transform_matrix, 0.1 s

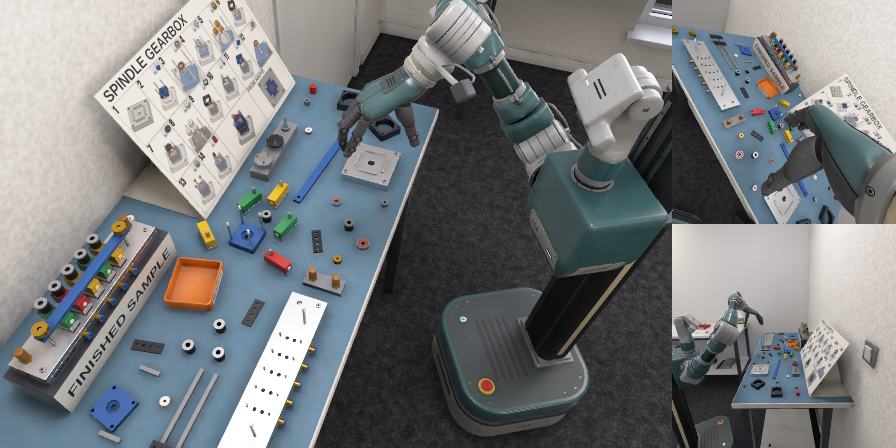R 473 -29 273, 0 0 -100, 100 0 0, 96, tips 15 -12 123, 21 106 124, 4 106 125, -13 107 122, -28 104 102. Base. Camera 661 616 915, -10 -60 -79, -99 17 0
matrix: 0.000 1.000 -0.002 0.473 1.000 0.000 0.002 -0.029 0.002 -0.002 -1.000 0.273; gripper: 0.096; thumb: 0.015 -0.012 0.123; index: 0.021 0.106 0.124; middle: 0.004 0.106 0.125; ring: -0.013 0.107 0.122; little: -0.028 0.104 0.102
base: 0.000 0.000 0.000

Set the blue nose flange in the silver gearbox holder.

matrix: 0.017 1.000 -0.003 0.481 1.000 -0.017 0.003 -0.031 0.003 -0.003 -1.000 0.269; thumb: 0.015 -0.011 0.124; index: 0.021 0.105 0.125; middle: 0.004 0.104 0.125; ring: -0.013 0.105 0.122; little: -0.028 0.103 0.103
